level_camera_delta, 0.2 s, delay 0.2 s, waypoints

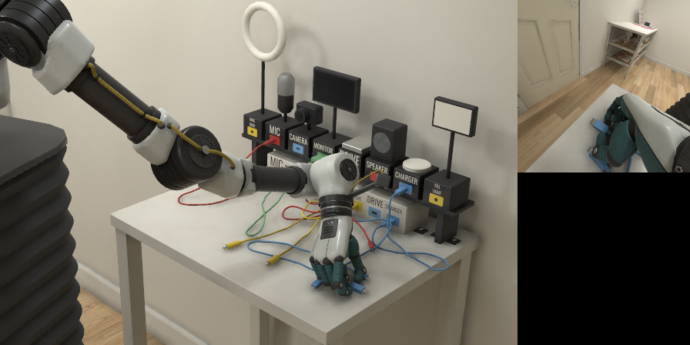R 181 810 1288, 36 91 -19, -49 2 -87, 14, tips 18 27 106, 17 68 108, 6 44 74, -10 40 66, -22 39 60. Base. Camera 809, 0 41 91, 100 -1 0

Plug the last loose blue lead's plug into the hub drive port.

R502500497502499505502t499498502i500500500m500500499r500500500l500500500 B500500500
